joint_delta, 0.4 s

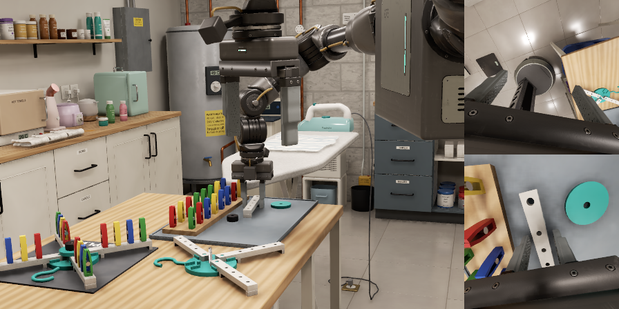R joints 77 72 -115 89 -53 -3 28, 388 -579 25, 0 0 -100, -98 20 0, 38. L joints 136 48 -120 136 -73 25 -149, 383 311 355, 0 0 -100, 60 -80 0, 110. Torso joints 841. Base. Camera 400 1124 469, 2 -98 -17, -100 -2 -3

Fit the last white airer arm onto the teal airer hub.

R501501500500499500499462
